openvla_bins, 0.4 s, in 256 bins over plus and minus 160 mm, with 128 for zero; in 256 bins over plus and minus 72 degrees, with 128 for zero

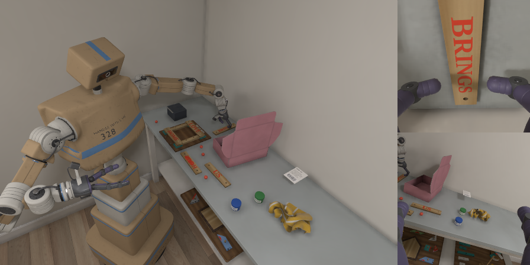R -274 145 809, 85 -24 46, 51 24 -82, 126, tips 0 -74 146, 0 74 147. L 196 -52 1706, 23 65 72, -57 -51 64, 49, tips 0 33 131, 0 -32 131. Base. Camera 1030, 3 -79 -61

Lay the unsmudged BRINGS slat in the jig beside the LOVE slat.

128 128 128 128 128 128 255 128 128 128 128 128 128 131 147 145 128 128 128 100 128 128 128 128 128 128 128 128 128
